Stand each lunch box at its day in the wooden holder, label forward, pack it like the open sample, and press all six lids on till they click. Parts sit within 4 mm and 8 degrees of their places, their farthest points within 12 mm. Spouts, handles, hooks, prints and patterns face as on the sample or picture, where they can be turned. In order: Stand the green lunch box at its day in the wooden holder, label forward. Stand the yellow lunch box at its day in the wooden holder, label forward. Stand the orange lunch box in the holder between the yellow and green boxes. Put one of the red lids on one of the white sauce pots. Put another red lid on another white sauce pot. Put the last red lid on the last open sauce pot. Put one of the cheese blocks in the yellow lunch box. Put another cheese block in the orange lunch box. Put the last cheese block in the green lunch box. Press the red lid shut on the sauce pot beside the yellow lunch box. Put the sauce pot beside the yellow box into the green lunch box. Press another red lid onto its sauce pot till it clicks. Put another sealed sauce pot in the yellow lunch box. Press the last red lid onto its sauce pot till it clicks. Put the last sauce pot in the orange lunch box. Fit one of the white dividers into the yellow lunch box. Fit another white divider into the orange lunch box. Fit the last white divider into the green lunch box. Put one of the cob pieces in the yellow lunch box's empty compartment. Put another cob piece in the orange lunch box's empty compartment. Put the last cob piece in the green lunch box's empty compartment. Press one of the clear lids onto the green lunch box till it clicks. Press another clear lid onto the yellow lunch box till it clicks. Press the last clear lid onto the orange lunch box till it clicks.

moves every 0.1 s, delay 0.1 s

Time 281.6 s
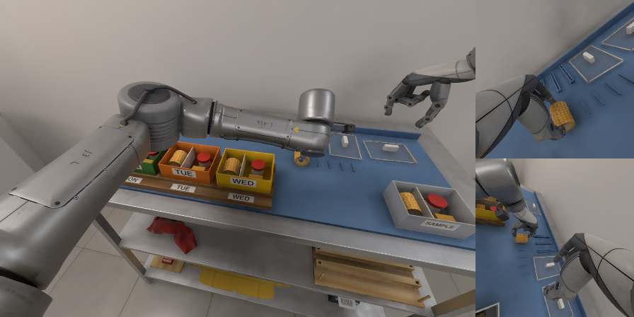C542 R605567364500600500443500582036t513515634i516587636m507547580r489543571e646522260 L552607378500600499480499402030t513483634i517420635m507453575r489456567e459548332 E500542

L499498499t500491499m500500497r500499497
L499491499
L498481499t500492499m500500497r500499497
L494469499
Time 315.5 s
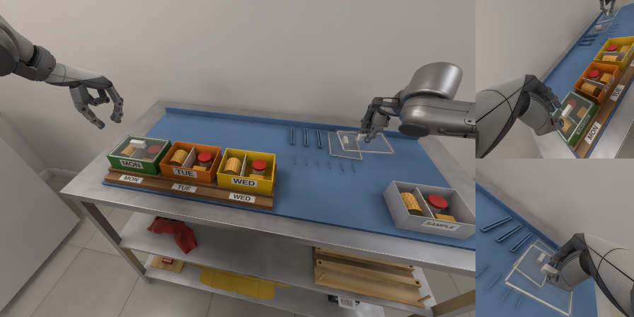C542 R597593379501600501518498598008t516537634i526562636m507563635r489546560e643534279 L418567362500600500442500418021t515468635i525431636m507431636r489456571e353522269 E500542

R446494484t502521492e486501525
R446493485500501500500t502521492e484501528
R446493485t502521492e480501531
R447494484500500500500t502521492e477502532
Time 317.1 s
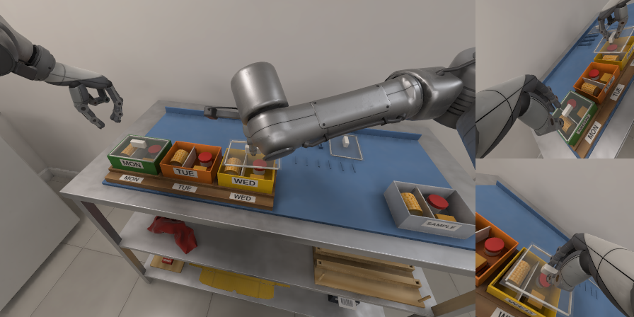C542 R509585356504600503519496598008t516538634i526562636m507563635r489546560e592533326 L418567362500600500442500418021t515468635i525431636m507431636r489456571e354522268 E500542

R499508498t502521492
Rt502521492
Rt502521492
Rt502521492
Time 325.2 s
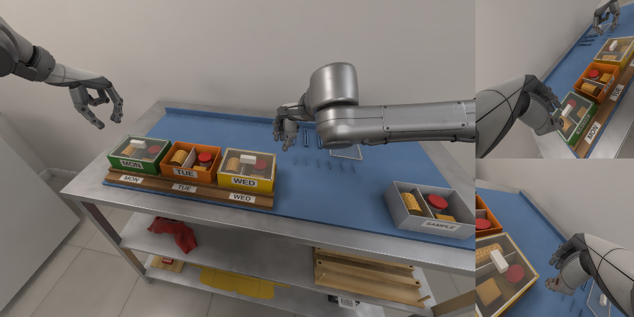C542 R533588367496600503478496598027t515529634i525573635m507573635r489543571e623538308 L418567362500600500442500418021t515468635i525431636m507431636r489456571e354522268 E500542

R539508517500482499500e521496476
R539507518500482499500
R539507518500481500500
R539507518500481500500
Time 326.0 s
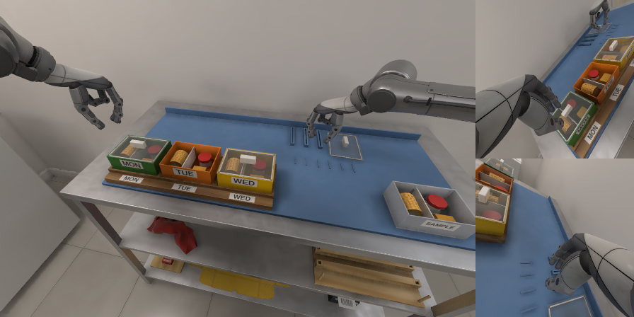C542 R567595384497600500430498571027t515529634i525573635m507573635r489543571e635535293 L418568362500600500442500418021t515468635i525431636m507431636r489456571e353522268 E500542

R538507517500481499500
R537507517501481499500
R537507517501481498500
R536507517501482498500
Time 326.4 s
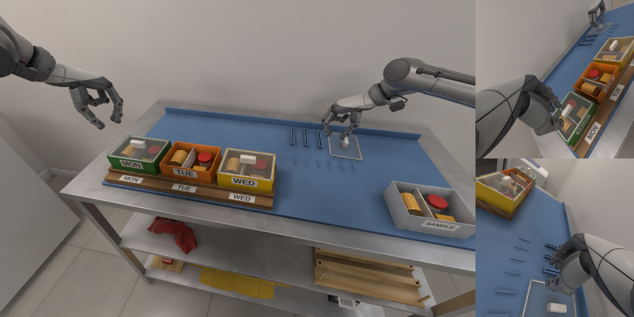C542 R584599391498600500413498549027t515529634i525573635m507573635r489543571e633541297 L418568362500600500442500418021t515468635i525431636m507431636r489456571e353522268 E500542

R531506514500484499500
R523505510500486499500
R515505506500490498500
R510507503
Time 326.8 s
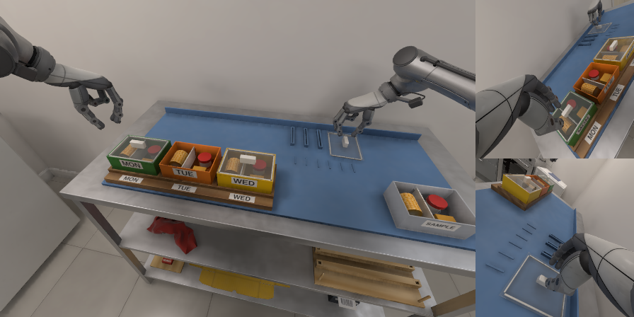C542 R596602397498600500404498528028t515529634i525573635m507573635r489543571e625547305 L418568362500600500442500418021t515468635i525431636m507431636r489456571e353522268 E500542

R506507501e492501507
R502504500
hold
R500499499
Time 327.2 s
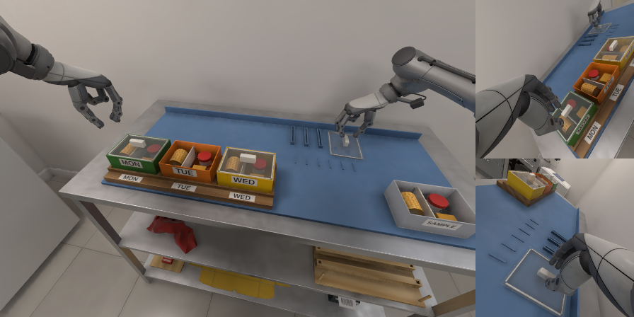C542 R598603398500600500403500526028t515529634i525573635m507573635r489543571e623547308 L418567362500600500442500418021t515468635i525431636m507431636r489456571e353521268 E500542

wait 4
R499499499
hold
hold
hold
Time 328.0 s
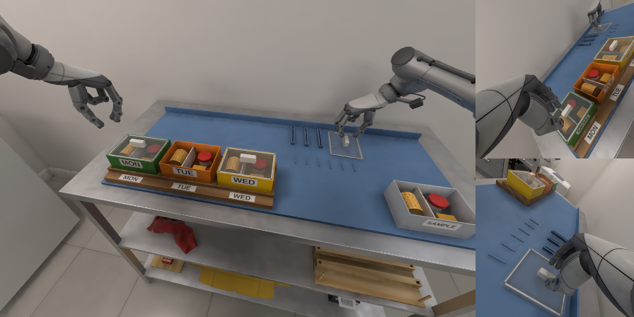C542 R598604398500600500403500526028t515529634i525573635m507573635r489543571e623547308 L418567362500600500442500418021t515468635i525431636m507431636r489456571e353521268 E500542

R498505499
R497511499
R498513499
R500511499501500500500
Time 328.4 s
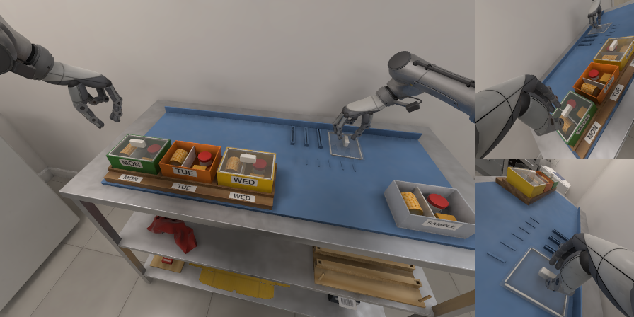C542 R597607398500600500403500526028t515529634i525573635m507573635r489543571e623548309 L418567362500600500442500418021t515468635i525431636m507431636r489456571e353521268 E500542

R500508499
R500506498
hold
hold
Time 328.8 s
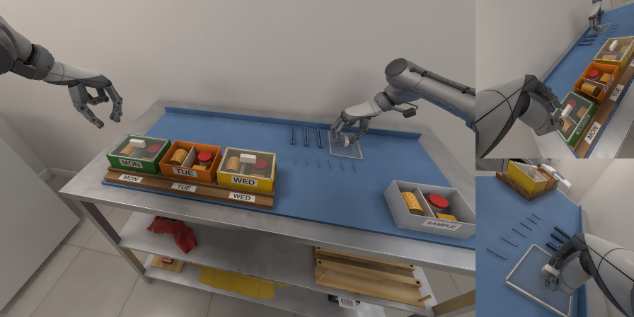C542 R597611398500600501403500526028t515529634i525573635m507573635r489543571e623550308 L418567362500600500442500418021t515468635i525431636m507431636r489456571e353521268 E500542

Rt500503500i500498500m500499500
Rt501506500i500495500m500495500
hold
Rt501505500i500495500m500495500
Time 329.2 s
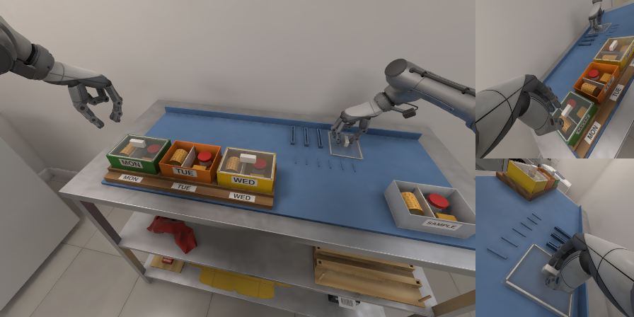C542 R597611398500600501403500526020t516533634i525570636m507570635r489543571e623550308 L418567362500600500442500418021t515468635i525431636m507431636r489456571e353521268 E500542

Rt501504500i500495500m500495500
Rt501505500i500495500m500495500
Rt501505500i500494500m500495500
Rt500504499i500498499m500499499
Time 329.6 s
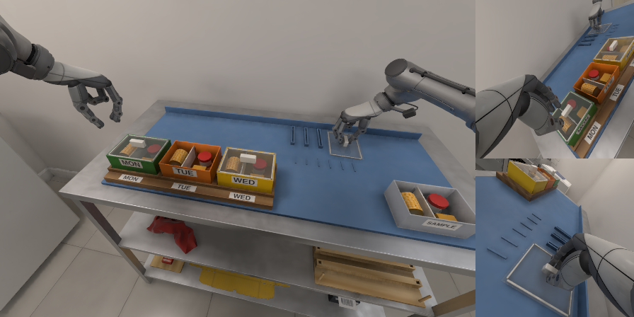C542 R597611398500600501403500526011t516537635i525564636m507565636r489543571e623550308 L418567362500600500442500418021t515468635i525431636m507431636r489456571e353521268 E500542

Rt501512496i499495498m500496498r500501498
Rt502520492i498492496m499492495r500500497
Rt502521492i498489496m499490495r500500497
Rt502521492i498488496m499489495r500500497 L500499499
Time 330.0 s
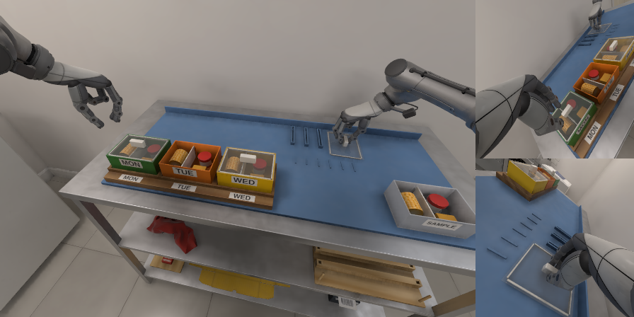C542 R597611398500600501403500526009t517539634i525564635m507564635r489543569e623550308 L418567362500600500442500418021t515468635i525431636m507431636r489456571e353521268 E500542

Rt502520492m500490496r500500497
Rt502520492r500500497
Rt502520492r500500497
R499498499t502521492r500501497
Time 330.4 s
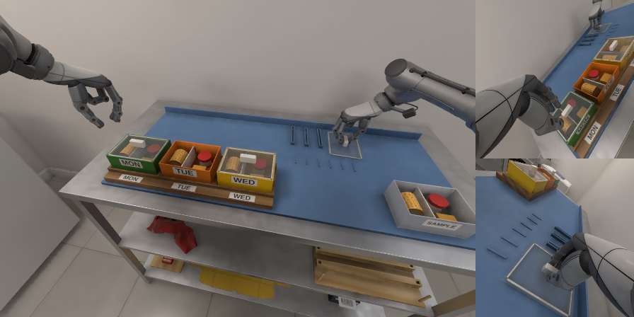C542 R597611398500600501403500526008t517539634i525563635m507564635r489543565e623550308 L418567362500600500442500418021t515468635i525431636m507431636r489456571e353521268 E500542

R499491499t502521492r500501497
R498482498t502521492
R492471496t502521492r500501498
R485465495500501500500t502521492
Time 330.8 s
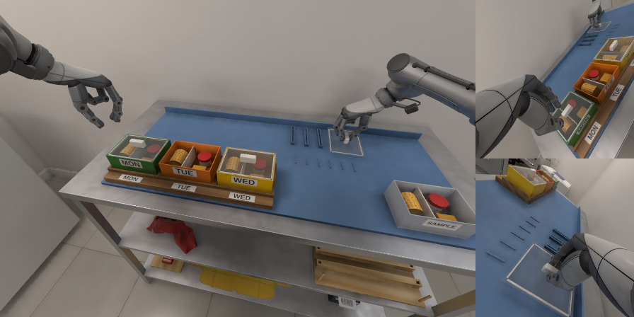C542 R596606398500600501403500526008t517539634i525563635m507564635r489545562e623549308 L418567362500600500442500418021t515468635i525431636m507431636r489456571e353521268 E500542

R477468493500506500500t502521492r500501499e505481494
R471478491500512500500t502521492r499501499
R461484488500516500500t502521493
R453488486501518501500t502521493
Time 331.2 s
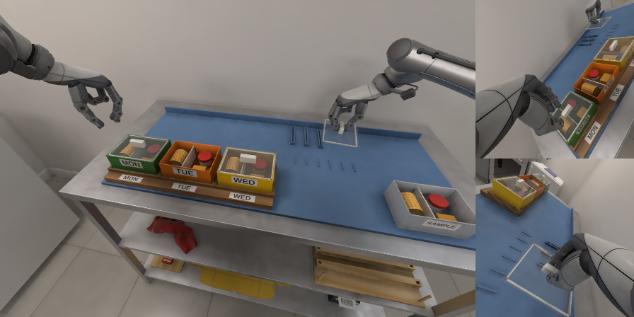C542 R585594395501600501407501538008t517539634i525563635m507564635r489546560e627541304 L418567362500600500442500418021t515468635i525431636m507431636r489456571e354521268 E500542

R448489485501518501500t501521492
R447489484501517501500t501521492e499484499
R447489484501517501500t501521492e495484503
R447489484501518501500t501520492e491486507
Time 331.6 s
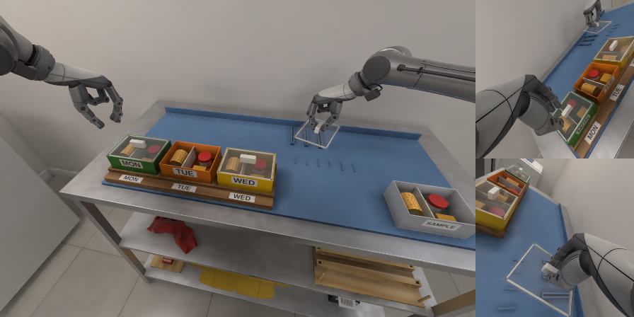C542 R563590389501600501420500561008t517539634i525563636m507564635r488546560e629535300 L418567362500600500442500418021t515468635i525431636m507431636r489456571e353522268 E500542

R447490484501518501500t501520492e487492512
R447489485501518501500t501520492
R447489485501518501500t501520492
R448489485500518501500t501520492
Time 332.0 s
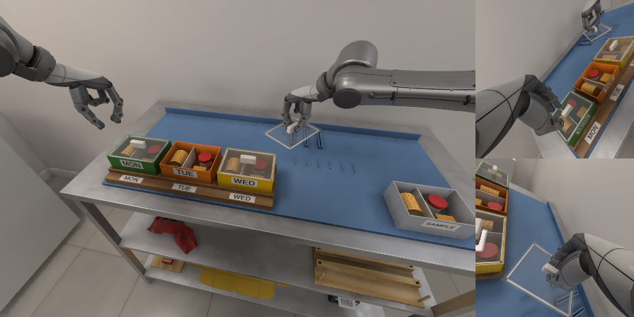C542 R540586383501600502439499580008t517539634i525563636m507564635r488546560e625530304 L418568362500600500442500418021t515468635i525431636m507431636r489456571e354522268 E500542

R448489485500518501500t501520493
R448489485501517500500t501520493i499489496
R448489485501517500500t501521493e455492528
R447489485501518500500t501521492e450489527
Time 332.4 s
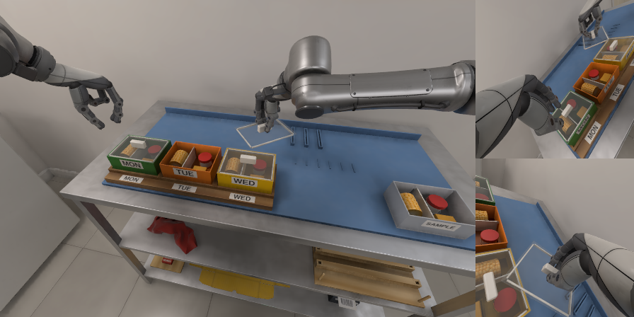C542 R517582377501600503462498593008t517538634i526563635m507564635r488546560e611530315 L418568362500600500442500418021t515468635i525431636m507431636r489456571e354522268 E500542

R448489485501518500500t501521492e445489525
R448489484500518500500t501521492e440489522
R448489484500517500500t501521492e436489518
R449490485501517500500t501521492e433490514
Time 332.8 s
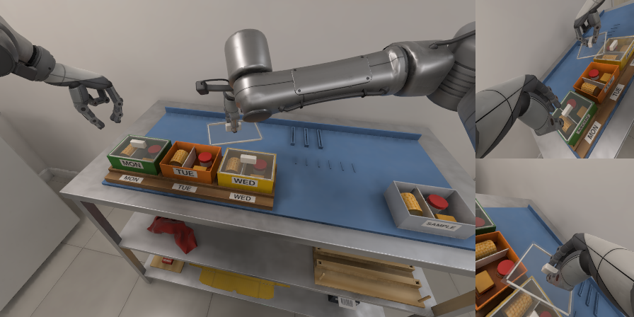C542 R494577371502600503488498599008t517539634i526563635m507564635r488546560e588524326 L418567362500600500442500418021t515468635i525431636m507431636r489456571e354521268 E500542

R454492486501518500500t501521492e437491509
R460496488501518500500t502521492e441493504
R466505489500514500500t502521492e449501502
R470514490500510500500t502521492
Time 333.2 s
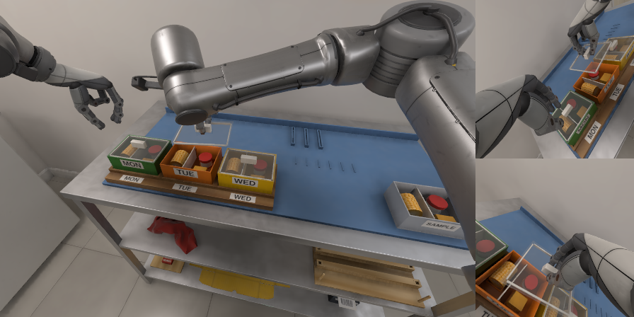C542 R474576366503600503515497599008t517539634i526563635m507564635r488546560e562520330 L418568362500600500442500418021t515468635i525431636m507431636r489456571e354521268 E500542

R479522493t502521492
R488527496501501500500t502521492
R495524497t502521492
R499516498t502521492
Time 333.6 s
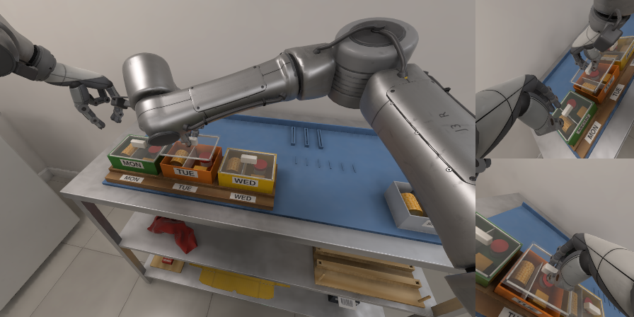C542 R466586364504600503521497598008t517539634i526563635m507564635r488546560e549525331 L418567362500600500442500418021t515468635i525431636m507431636r489456571e354522268 E500542

R501508498t502521492
Rt502521492
Rt502521492
Rt502521492
Rt502521492
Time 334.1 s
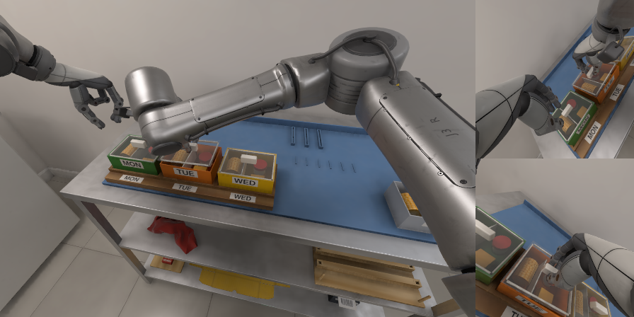C542 R466589364504600503521496598008t517539634i526563635m507564635r488546560e548528332 L418567362500600500442500418021t515468635i525431636m507431636r489456571e354522268 E500542

Rt502521492
Rt502521492
Rt502521492
Rt502521492
Rt502521492
Rt502521492
R502499499t502521492
Rt502521492
Rt502521492
Rt502521492
Rt502521492
R502500499499501499500t503521492
R502502499498503498500t503521492
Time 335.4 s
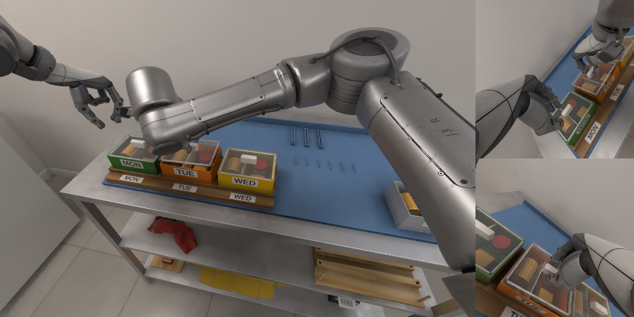C542 R466589364504600503521496598008t517539634i526563635m507564635r488546560e548528332 L418567362500600500442500418021t515468635i525431636m507431636r489456571e354522268 E500542

R502503499499503498500t503521492
R501505499t503521492
R501504498t503521492
R499502497t503521492
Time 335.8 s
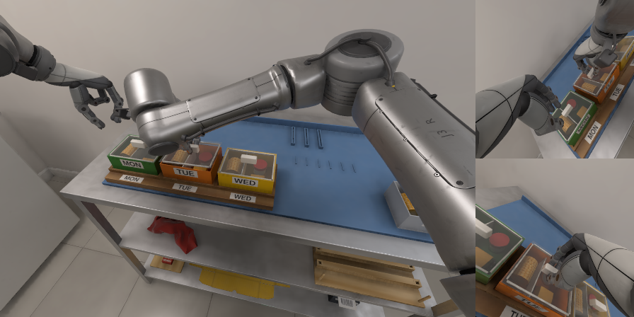C542 R467591364506600501524498597008t517539634i526563635m507564635r488546560e547529332 L418567362500600500442500418021t515468635i525431636m507431636r489456571e354522268 E500542

R499501498499500500500t503521492
R500502499498500502500
R502502500498500503500
R503503500498500504500
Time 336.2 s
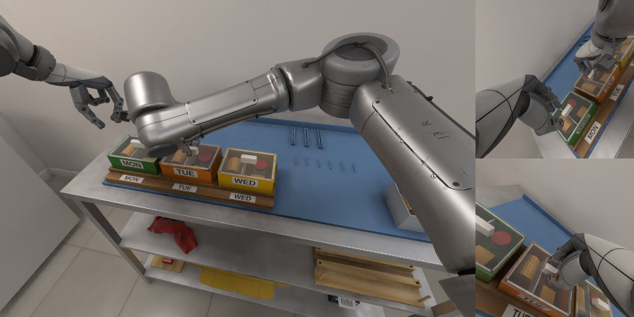C542 R466592363505600499524499597008t517539634i526563635m507564635r488546560e546530332 L418567362500600500442500418021t515468635i525431636m507431636r489456571e354522268 E500542

R502502499498500503500
hold
hold
hold
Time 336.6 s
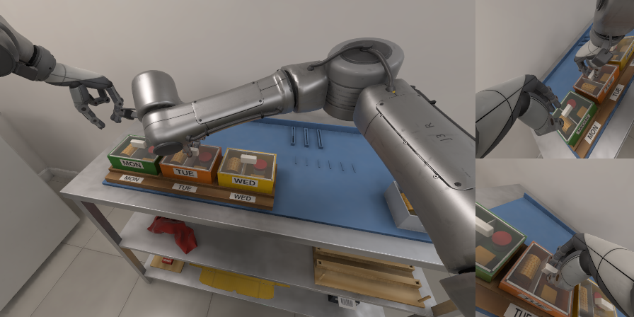C542 R466593363502600497524502597008t517539634i526563635m507564635r488546560e549531332 L418567362500600500442500418021t515468635i525431636m507431636r489456571e354522268 E500542

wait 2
R501503499
R502506499
R502509499
R502511499e498503500
R502514499t502521492e498506501
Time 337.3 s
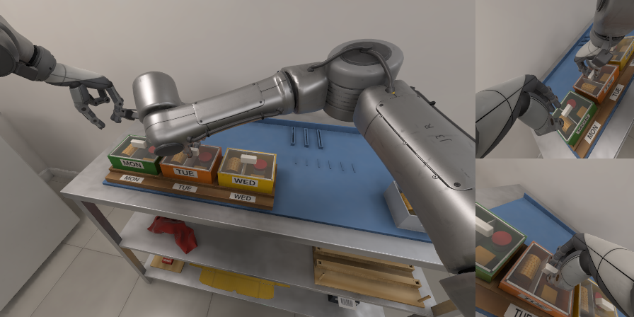C542 R466594364501600498524502597008t517538634i526562635m507563635r488546560e549532333 L418567362500600500442500418021t515468635i525431636m507431636r489456571e354522269 E500542

R502516498t502521492e498508501
R503518498t502522492e497510501
R503521498t502516495i498493498m499493498
Rt500505498i499497499m500497499
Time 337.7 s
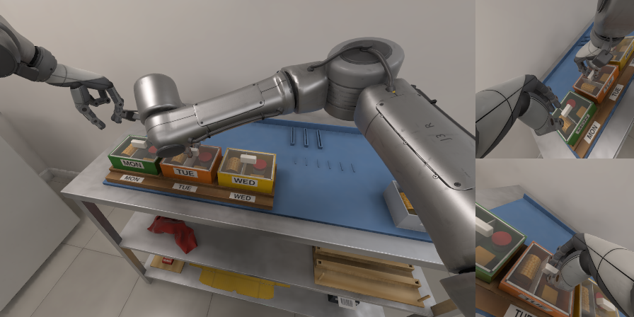C542 R466594365500600499524501597008t517538634i526562635m507563634r488546560e549531333 L418567362500600500442500418021t515468635i525431636m507431636r489456571e354522270 E500542

Rt500499500i500501500m501500500
Rm500501500
Rt500499501
Rt500498501i500502501m500502500
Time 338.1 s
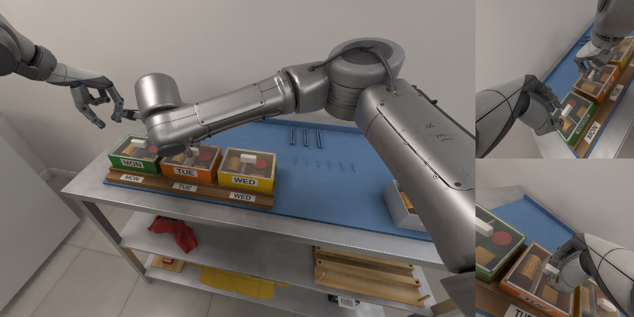C542 R466594365500600498524502597009t516537633i526563634m508564634r488546560e549532334 L418567363500600500442500418021t515468635i525431636m507431636r489456571e354522270 E500542

Rt499496501i500504501m500504500
Rt499494501i500506501m500505500
Rt499493501i500507501
Rt499492502i500508502m500504501
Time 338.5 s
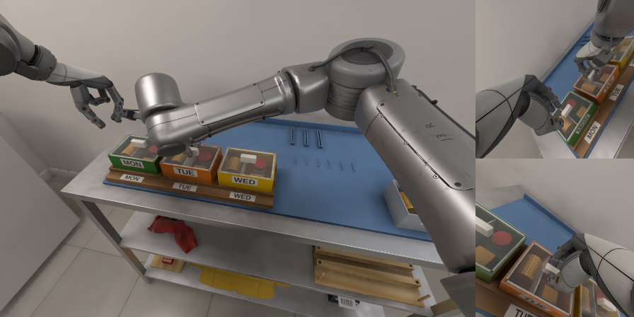C542 R466594365500600498524502597011t517537633i526563634m507567634r488546560e549532334 L418567363500600500442500418021t515468635i525431636m507431636r489456571e354522270 E500542

Rt498491503
R502514499t499495502m499503502r501497511
R502508499t500504499i500502501m499498500r501498509
R501503499t500512497i499497500m499494499r500500503
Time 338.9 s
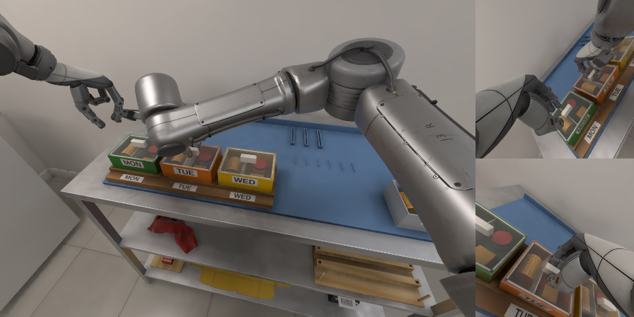C542 R466594365500600498524502597012t517537632i525565633m507568634r489545563e549532334 L418567363500600500442500418021t515468635i525431636m507431636r489456571e354522270 E500542

R501498498t501515495i499496499m500493498r500500497
R501494498t501515495i499495499r500500497
R501492499t500509497i500497500m500497499r500501497
R501493499t500504499i500498500m500498500r500501497
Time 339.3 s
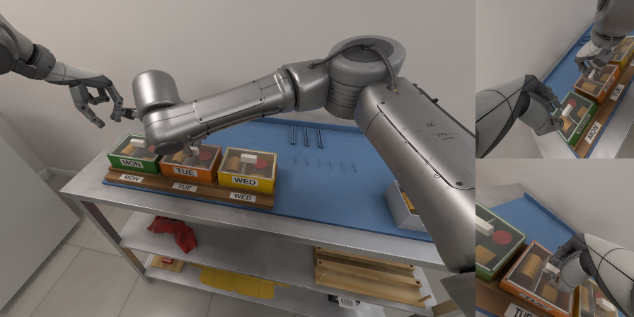C542 R466593363502600497524503597009t517539632i525565634m507565634r489544565e549530332 L418567362500600500442500418021t515468635i525431636m507431636r489456571e354521268 E500542

Rt499501500i500499500m500499500r500501497
R501496498t499500500i499500500m500499500
Ri500499500
Rt499500500r500500501
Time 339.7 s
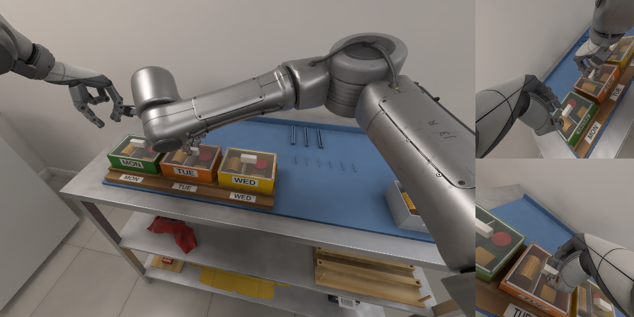C542 R466591363502600497524503597012t516537633i525565635m507566635r489545562e549530332 L418567362500600500442500418021t515468635i525431636m507431636r489456571e354521268 E500542

R501499499i501500500m500499500 Lt500501500i500498500m500499500
R501492499i499500500m500499500 Lt499504500i500495500m500495500
R501482496i499501500m500501500r500500499 Lt499508500i500492500m500492500
R501473488t500499500 Lt498510500i500490500m500490500
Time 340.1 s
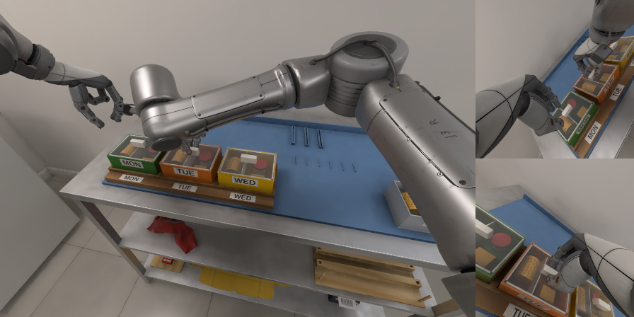C542 R466590363502600497524503597013t516537633i525566635m507566635r489545563e549529332 L418567362500600500442500418024t515469634i525429636m507429636r489456571e354521268 E500542

R501469479t499496500i500504500m500505500r500499502 Lt498511500i500490500m500490500
R501466471t499491500i501508500m500508500r500499506e499476494 Lt498511500i500489500m500490500
R501464467t498489501i501511501m500510501r500499506e498464490 Lt498511500i500489500m500489500
R501465467t498488501i501512501m500511501r500499505e497459486 Lt498510499i500489500m500489500
